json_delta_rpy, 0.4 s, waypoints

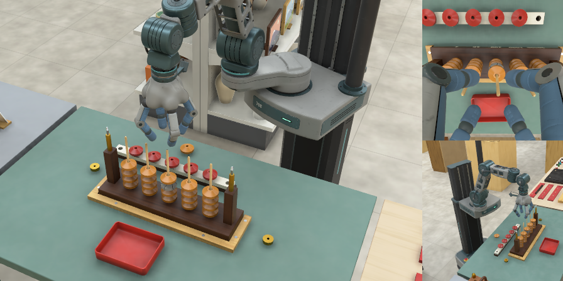R 590 29 242, 0 0 -100, 42 91 0, 53, tips 0 -36 158, 36 0 157, 0 36 157, -37 0 158. Base. Camera 1262 828 1044, -56 -54 -62, -70 71 1

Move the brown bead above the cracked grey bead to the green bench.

{"arm": {"position": {"x": 16.3, "y": 16.5, "z": -86.0}, "rotation": {"roll": 0.2, "pitch": -0.1, "yaw": -0.5}, "thumb": {"thumb_x": 0.0, "thumb_y": 0.1, "thumb_z": 0.0}, "index": {"index_x": 0.1, "index_y": 0.0, "index_z": 0.0}, "middle": {"middle_x": 0.0, "middle_y": -0.1, "middle_z": -0.1}, "ring": {"ring_x": -0.1, "ring_y": 0.0, "ring_z": -0.1}}}
